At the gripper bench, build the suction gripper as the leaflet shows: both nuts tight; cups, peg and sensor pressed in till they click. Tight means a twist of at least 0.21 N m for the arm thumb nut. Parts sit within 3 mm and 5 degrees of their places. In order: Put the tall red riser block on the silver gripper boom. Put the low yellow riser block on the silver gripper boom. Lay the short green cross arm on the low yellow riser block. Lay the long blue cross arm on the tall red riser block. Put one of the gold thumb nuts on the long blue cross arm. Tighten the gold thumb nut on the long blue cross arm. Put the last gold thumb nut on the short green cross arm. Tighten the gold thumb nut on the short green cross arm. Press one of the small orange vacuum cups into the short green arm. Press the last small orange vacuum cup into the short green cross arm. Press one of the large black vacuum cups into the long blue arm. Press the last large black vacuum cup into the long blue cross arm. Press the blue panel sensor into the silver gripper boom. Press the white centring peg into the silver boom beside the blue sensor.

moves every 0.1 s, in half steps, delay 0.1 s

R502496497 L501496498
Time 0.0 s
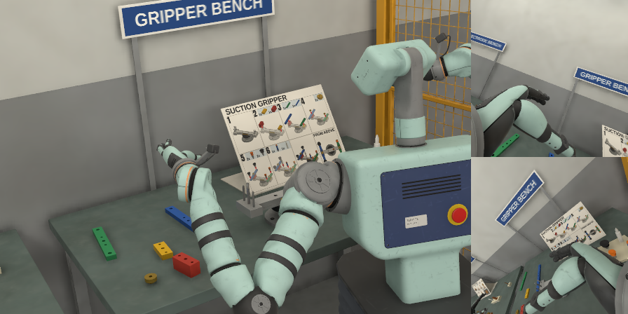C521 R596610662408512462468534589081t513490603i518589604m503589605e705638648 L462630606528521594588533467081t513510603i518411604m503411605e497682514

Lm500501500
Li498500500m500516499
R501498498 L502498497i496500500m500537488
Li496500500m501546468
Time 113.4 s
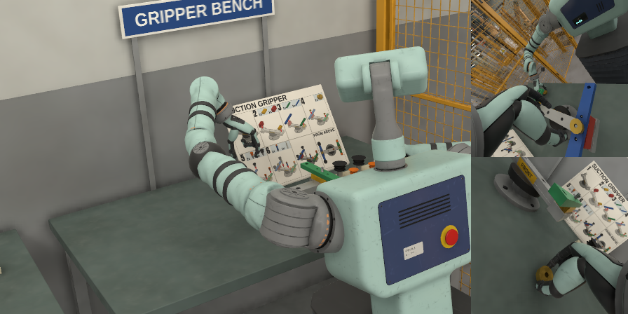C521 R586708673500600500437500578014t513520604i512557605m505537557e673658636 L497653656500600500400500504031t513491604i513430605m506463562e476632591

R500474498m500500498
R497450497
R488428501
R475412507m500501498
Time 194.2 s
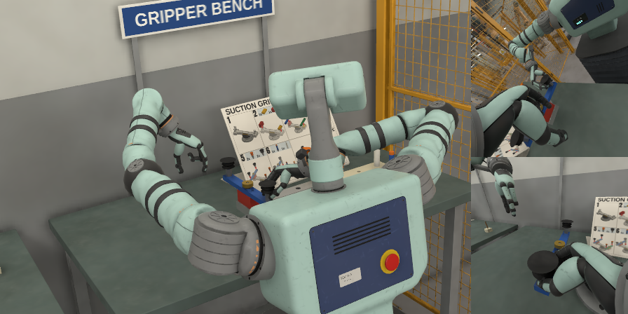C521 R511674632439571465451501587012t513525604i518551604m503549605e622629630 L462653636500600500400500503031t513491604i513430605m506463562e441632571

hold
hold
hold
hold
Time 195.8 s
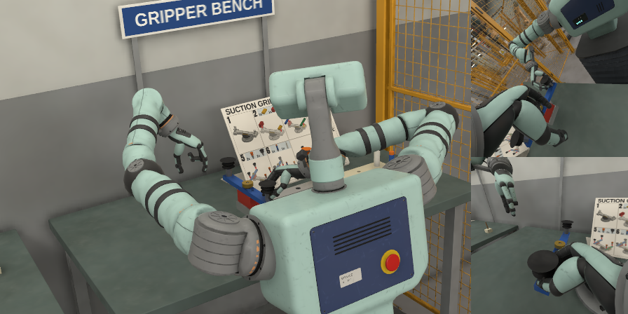C521 R511674632438571466451500587012t514525604i518550604m503549604e622630630 L462653635500600500400500503031t513491604i513430605m506463562e441632571

R499494496
R499490496
hold
hold
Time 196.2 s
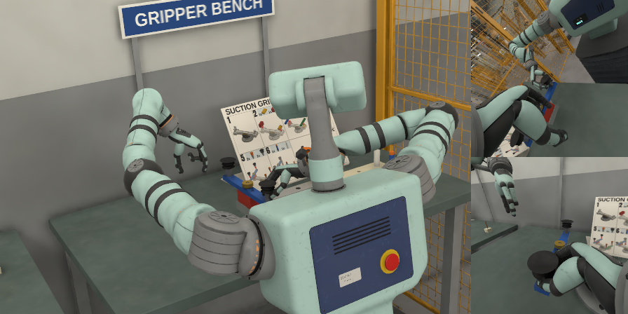C521 R511674632439571465451501587012t513525604i518550604m503549605e622629630 L462653636500600500400500503031t513491604i513430605m506463562e441632571

hold
hold
R499498496t501509497i499495498m501496498
R500502498t499500500i499500500m500499500
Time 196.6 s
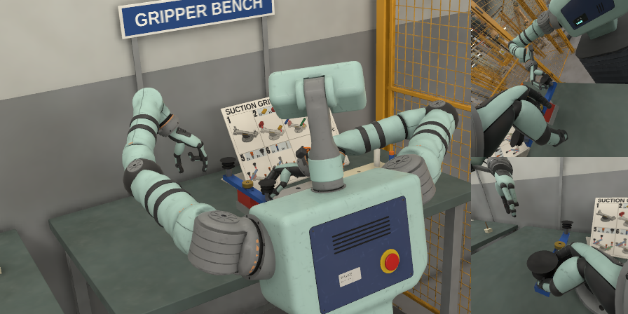C521 R511673631439571465451501587012t513525604i518551604m503549605e622629630 L462653636500600500400500503031t513491604i513430605m506463562e441632571

Rt499499500i500501500m500501500
R500500498t500499500i501501500m500502500
Rt500499500i501502500m500503500
Rt500498500i500503500m500503500
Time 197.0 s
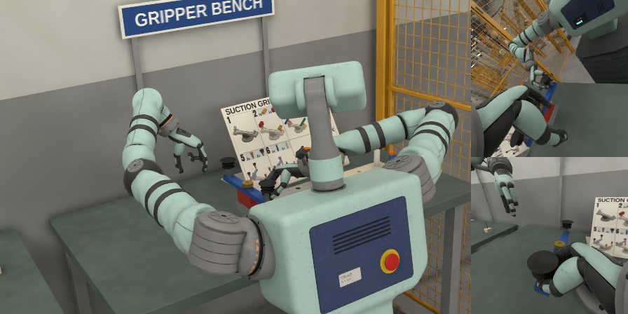C521 R511674632439571465451501587016t513523604i518552604m503550605e622629630 L462653636500600500400500503031t513491604i513430605m506463562e441632571

Rt500491500i500510500m500512500
R502498500i500510500m500512500
R518496507t500495501i500507501
R536492517
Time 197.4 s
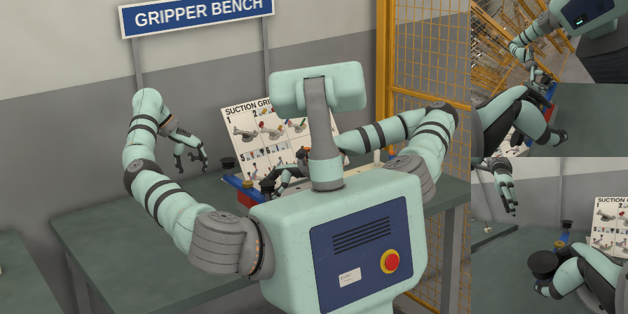C521 R511674632439571465451501587031t513516604i518561604m503560605e622629630 L462653636500600500400500503031t513491604i513430605m506463562e441632571

R550480533500502500500
R555464548500504500500i500501500
R544442556500508500500
R527424560500510500500m501500501
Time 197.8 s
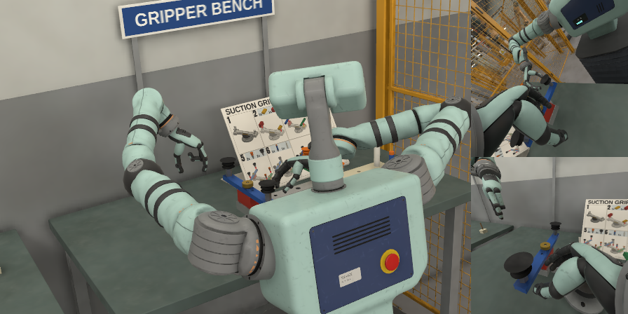C521 R521670640438571466453501588036t513515605i518564605m503564605e631624622 L462653636500600500400500503031t513491604i513430605m506463562e441632571

R516416560500510500500e502474489
R514414560500510500500
R516414560500510500500
R520418559502510500500
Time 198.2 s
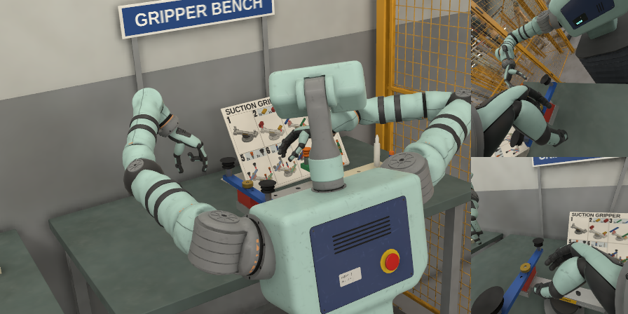C521 R526650656435571471460501592037t513515605i518564605m504564606e633618619 L462653636500600500400500503031t513491604i513430605m506463562e441632571

R531428563502514500500
R544442566500518500500
R562466565500520500500
R575486564502522500500
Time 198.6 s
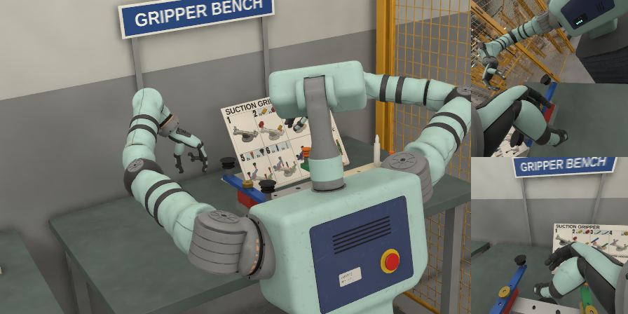C521 R535636671433571478471502596037t513515605i518564605m504564606e634617617 L462653636500600500400500503031t513491604i513430605m506463562e441632571

R578494563502524500500
R580496563502524500500
R580498563502524500500
R578498563502526500500
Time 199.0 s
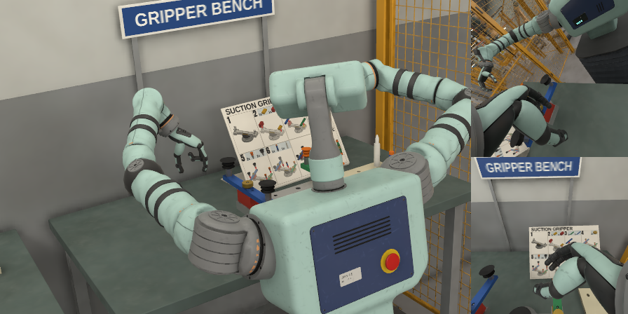C521 R550636685430571489485501599037t513515605i518564605m504564606e637618615 L462653636500600500400500503031t513491604i513430605m506463562e441632571

R578498561502524500500
R578498561500524500500
R578496563502524498500
R578498563502524498500e486498513
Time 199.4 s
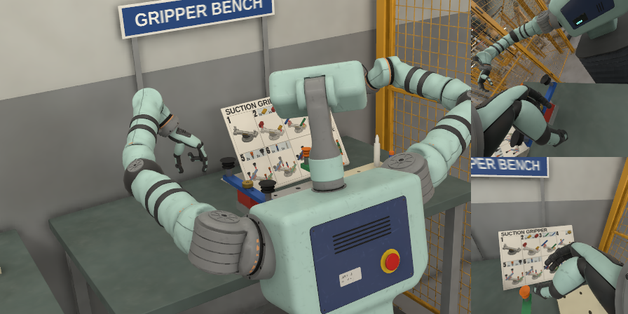C521 R570636703429570504506501600037t513515605i518564605m504564606e637619615 L462653636500600500400500503031t513491604i513430605m506463562e441632571

R578498561502526500500
R578496561502526500500
R578498563502524498500
R578502561502524498500
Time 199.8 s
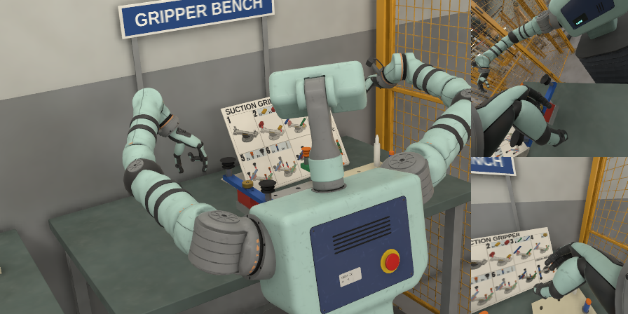C521 R586636716431570515522501598037t513515605i518564605m504564606e635619617 L462653636500600500400500503031t513491604i513430605m506463562e441632571

R574524550502524500500
R568548535502520500500
R559570516502516500500
R547586500502512500500
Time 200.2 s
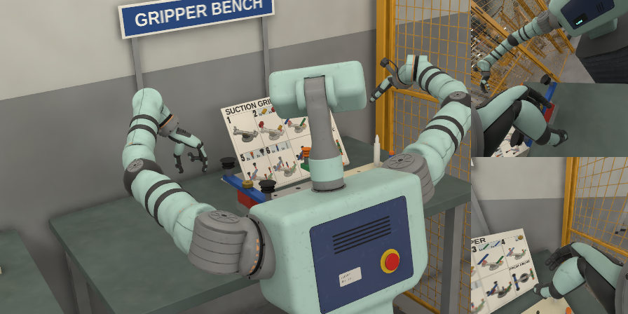C521 R604644729434570527538500592037t513515605i518564605m504564606e632623621 L462653636500600500400500503031t513491604i513430605m506463562e441632571

R542592493500510498500
R539592492500510498500
R539592492500508500500
R541592492500508500500
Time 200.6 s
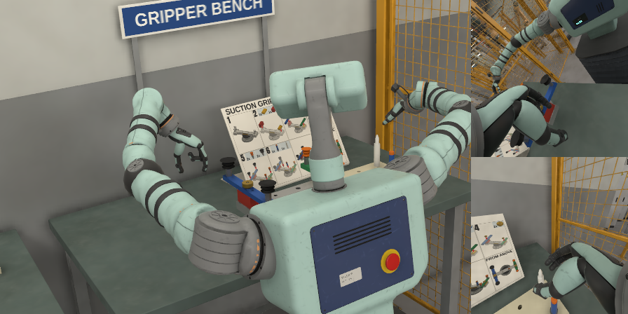C521 R614665729437571532545500589037t513515605i518564605m504564606e636629620 L462653636500600500400500503031t513491604i513430605m506463562e441632571

R539590492500508500500
R537584492502508500500
R529566492
R521544494500504498500
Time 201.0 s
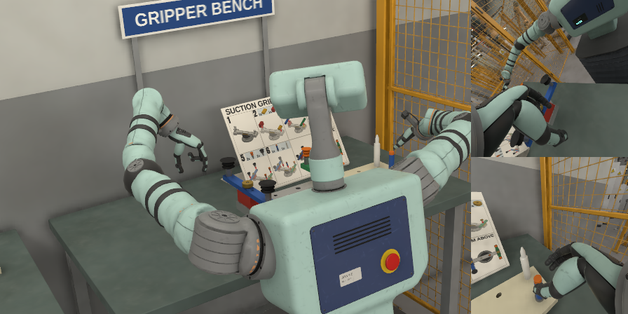C521 R622684728438570535550500587037t513515605i518564605m504564606e637636620 L462653636500600500400500503031t513491604i513430605m506463562e441632571

R509522496
R501504496
hold
hold
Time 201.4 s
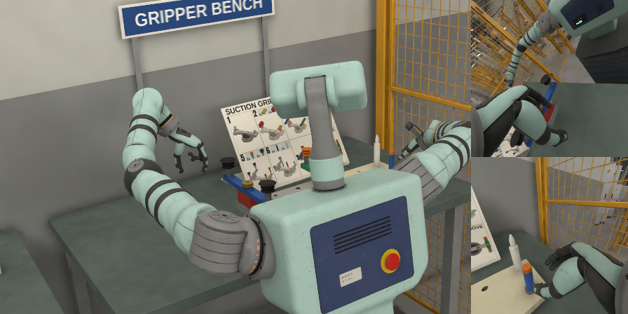C521 R625690728439571536551500586037t513515605i518564605m504564606e637640621 L462653636500600500400500503031t513491604i513430605m506463562e441632571

hold
hold
hold
R497494496
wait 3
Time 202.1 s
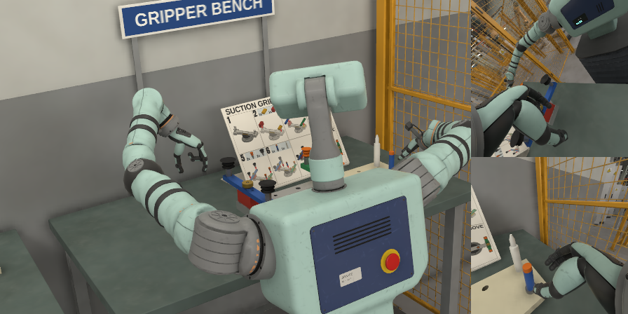C521 R625690728439571536551500586037t513515605i518564605m504564606e637640621 L462653636500600500400500503031t513491604i513430605m506463562e441632571

Lt500501500i500499500m499500501
Lt500505501i501494501m499499510
Lt500512501i503489501m498490528
Lt500516499i504485499m498465539
Lt500514498i504488498m499454531
Li502492498m500463514
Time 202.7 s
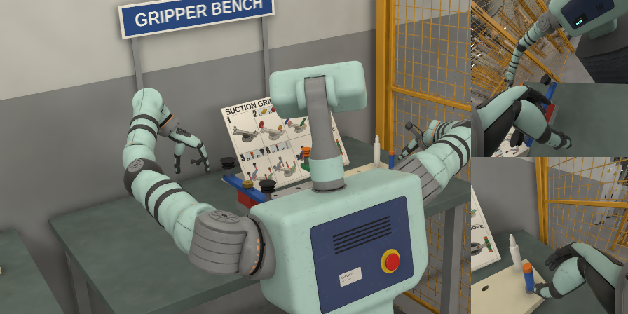C521 R625690728439571536551500586037t513515605i518564605m504564606e637640621 L462653636500600500400500503053t513502605i515419606m504453591e441632571

Li501496499m501477502
Lm500489500
hold
hold
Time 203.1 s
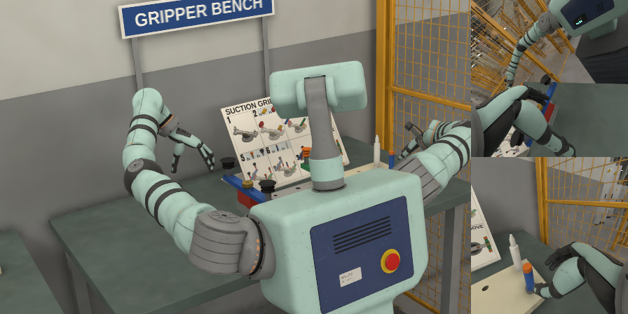C521 R625690728439571536551500586037t513515605i518564605m504564606e637640621 L462653636500600500400500503081t513510603i517411604m504411606e441632571

hold
L505500495497492496500t500492501i500503501m500502499
L513504495494484493500t500487501i500508501m500508499
L517506494490478492500t500485501i500513501m500511500e496526499
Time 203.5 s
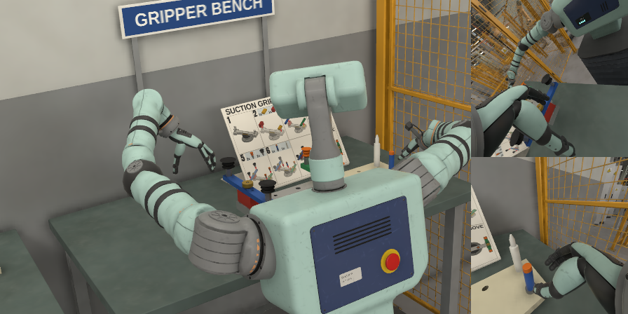C521 R625690728439571536551500586037t513515605i518564605m504564606e637640621 L464654636502600498400502497076t513503604i517415605m503414605e439633570

L519508494488474490500t500487500i500512500m500513500e496532499
L521508494489472488500t500487500i500511500m500512500e486526493
L523508493489470488500t500493500i500511500m500512500e483524489
L523510493487470488500t500493500i500511500m500512500
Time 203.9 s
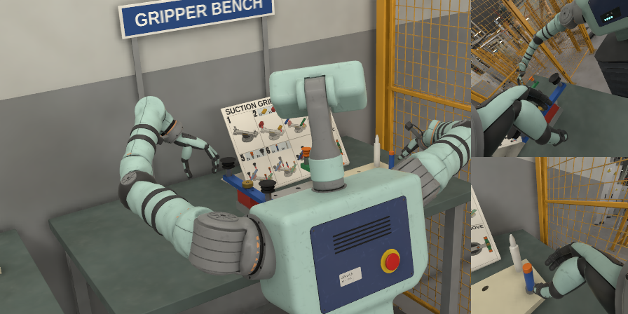C521 R625690728439571536551500586037t513515605i518564605m504564606e637640621 L468656635510599491403508478049t513489604i517428605m503428605e437638569

L523508493487470486500t500495500i500501500m500501500
L521510494487470486500t501484497i500506499m500502499
L521510494489472488500t500498500i500503500m500503500
L523510493489470488500t500494499i500508499m500506500
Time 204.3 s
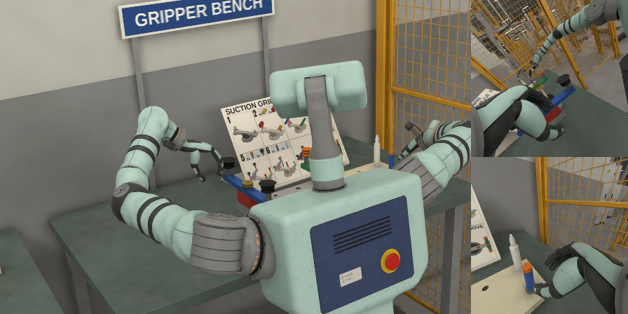C521 R625690728439571536551500586037t513515605i518564605m504564606e637640621 L474659634523596485412514455031t513478603i517437605m503434605e433644565

L523508493487470488500t499506501i501500500m500501500
L523508491487472486500i500499500m500501500
L521510492489470486500
L521510494489470488500
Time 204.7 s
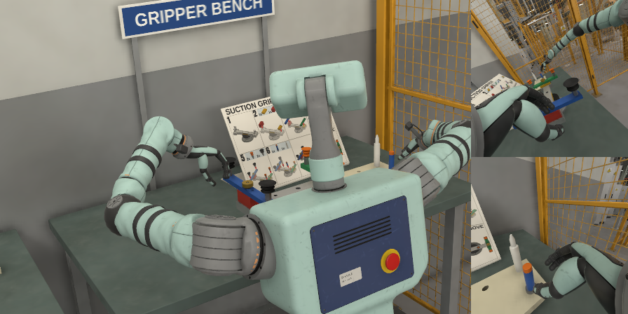C521 R625690728439571536551500586037t513515605i518564605m504564606e637640621 L480661633535592483426516435032t513482604i518438605m503437605e429649561

L523510493487472488500
L523510493487470488500
L523508493487470488500
L523510491487472488500
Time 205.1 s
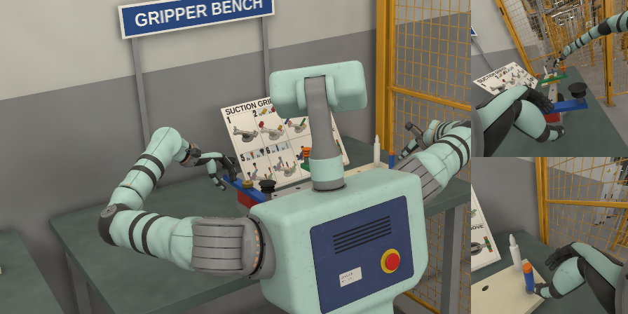C521 R625690728439571536551500586037t513515605i518564605m504564606e637640621 L485664633547587484445515418033t512483604i517438605m503438605e426653557

L523510491489470486500
L523508493489470486500
L521510492487472488500
L523510491487470488500
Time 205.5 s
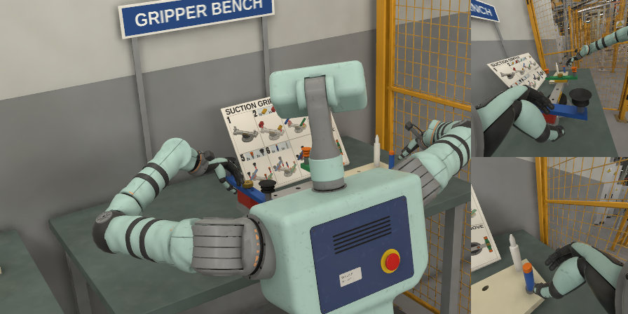C521 R625690728439571536551500586037t513515605i518564605m504564606e637640621 L491666632559580488466511406033t512483604i517438605m503438605e423655554

L523510493487470488500
L521508494490472490500
L521506492490474490500
L517504492492480491500
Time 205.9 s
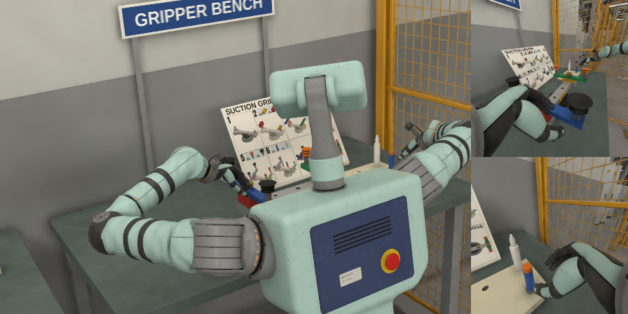C521 R625690728439571536551500586037t513515605i518564605m504564606e637640621 L496669631567574495489504401033t512483604i517438605m503438605e422654551

L511504494494486493500
L505500495497492496500
hold
L500498498
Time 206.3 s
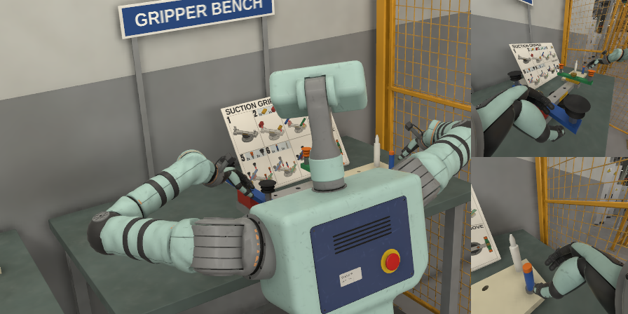C521 R625690728439571536551500586037t513515605i518564605m504564606e637640621 L499670631571571499498500400033t512483604i517438605m503438605e421654551

hold
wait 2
L524504497
L548512496
L550512496498500500500
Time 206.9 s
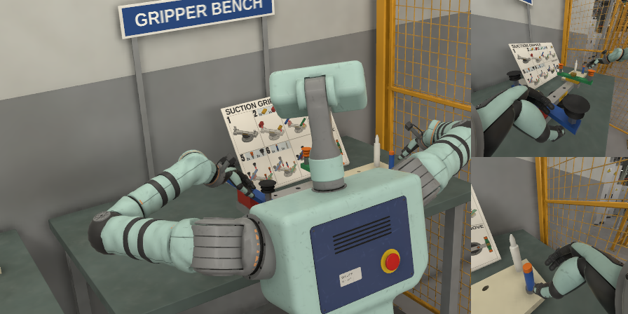C521 R625690728439571536551500586037t513515605i518564605m504564606e637640621 L501671631571571499498500400033t512483604i517438605m503438605e422654552

L540508496
L522504496
R497494496 L505500497
hold
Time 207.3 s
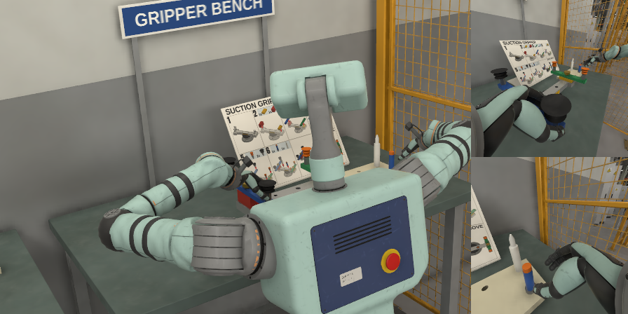C521 R625690728439571536551500586037t513515605i518564605m504564606e637640621 L510673631570571498498499400033t512483604i517438605m503438605e426655556

hold
hold
Lt500497500i500502500m500502500
Lt500495500i500504500m500504500
L499496496i500504500m500504500
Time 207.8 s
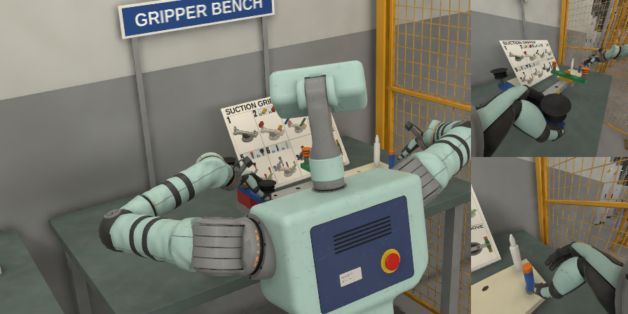C521 R625690728439571536551500586037t513515605i518564605m504564606e637640621 L510673631570571498498499400029t512481604i517440605m503440605e426656557

Lt500496500i500504500m500504500
Lt500496500i500504500m500504500
Li500504500m500504500
Lt500497500i500504500m500504500
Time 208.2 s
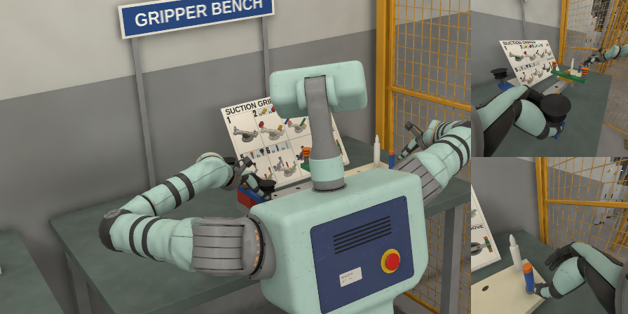C521 R625690728439571536551500586037t513515605i518564605m504564606e637640621 L510673631570571498498499400020t513477604i517444605m504444605e426655556

Lt500496500i500504500m500504500
Lt500501500i500499500m500504500
Lm500505500
Lm500505500
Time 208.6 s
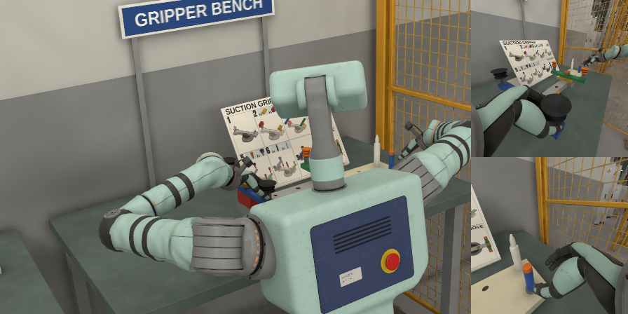C521 R625690728439571536551500586037t513515605i518564605m504564606e637640621 L510673631570571498498499400017t512477605i517445605m504449605e426655556

Lt501495499i500504499m500501499
Lt501489497i500507498m500502498
Lt501489497i500507498
Lt501488497i500506498m500504498
Lt501487496i500507498
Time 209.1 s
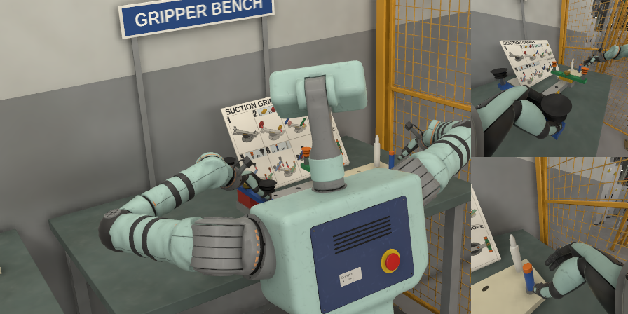C521 R625690728439571536551500586037t513515605i518564605m504564606e637640621 L510673631570571498498499400014t513475604i517448604m503450605e426655556

Lt501486496i500508498m500505498
hold
hold
L499500496
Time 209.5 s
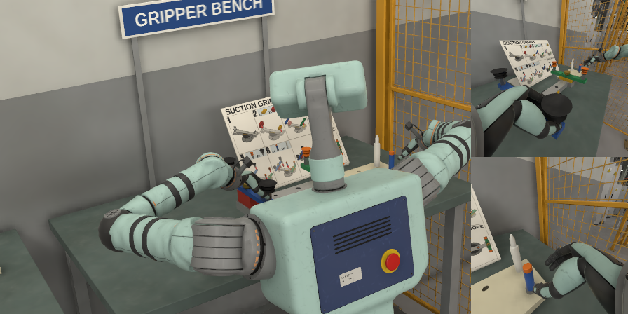C521 R625690728439571536551500586037t513515605i518564605m504564606e637640621 L510673631570571498498499400013t512474604i518448604m503450605e426656556

L500504498
L500506498
L499510496t501485495
L499512496t502483494i499509497
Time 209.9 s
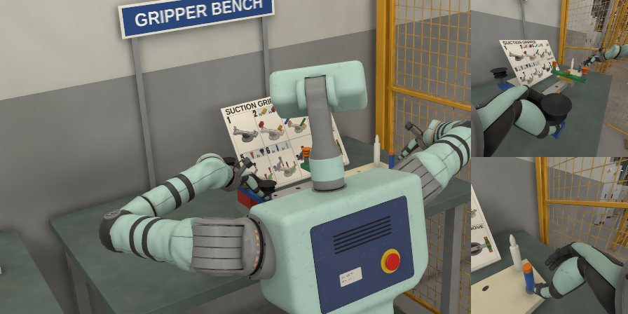C521 R625690728439571536551500586037t513515605i518564605m504564606e637640621 L510674631571571498498500400013t513474604i518448605m503450604e426656556

L499512496t502481493i499511496
Lt501481493
L500504498
L500498498t502481493i500512496m500506498
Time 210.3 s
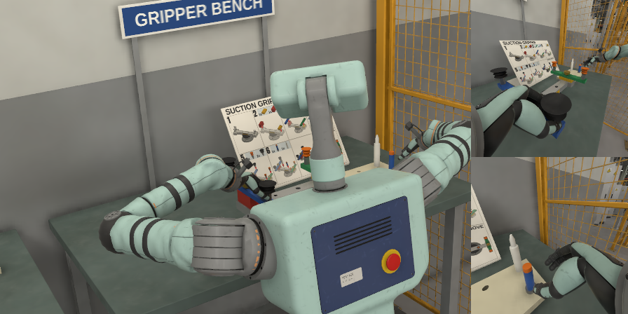C521 R625690728439571536551500586037t513515605i518564605m504564606e636640621 L510674631571571499498500400012t513473604i517448604m503450604e426656556

L500494498
L499490496
hold
L501490496
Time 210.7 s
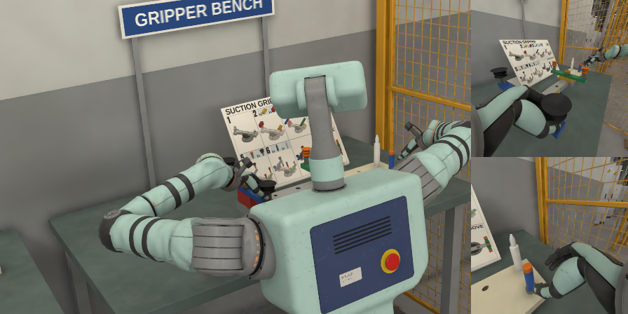C521 R625690728439571536551500586037t513515605i518564605m504564606e636640621 L509674631570571498498499400012t513474604i518448605m503450604e426656556

hold
hold
L499494496t502485495i500509497m501504498
L498504498500498498500t501495498i500503499m500502499
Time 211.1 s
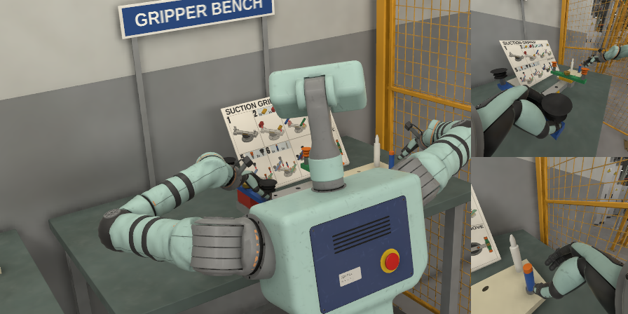C521 R625690728439571536551500586037t513515605i518564605m504564606e637640621 L510673631571571498498499400012t513474604i518449605m503450604e426655557

Lt500501500i500499500m499500500
Lt500501500i499498500m500499500
Lt500501500m500498500
Lt500502500i500498500m500497500
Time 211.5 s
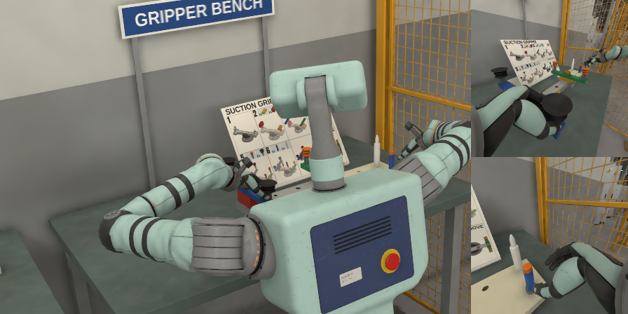C521 R625690728439571536551500586037t513515605i518564605m504564606e637640621 L509674631571570499499499400016t513476604i518447605m503449604e426656556

Lt500506500i500494500m500492500
Lt500511501i500488501m500487501
Lt500511501i500489501m500487501
L497496496t500508500i500492500
